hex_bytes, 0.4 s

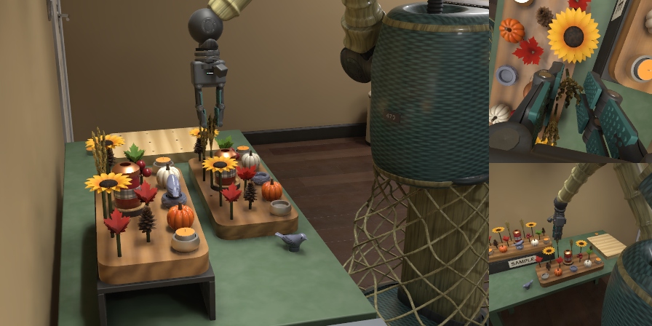R -87 492 1615, 4 99 -16, -97 0 -23, 27. Camera 746, 0 35 94, 100 0 0

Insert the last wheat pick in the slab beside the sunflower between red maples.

79780F944800800800FFF
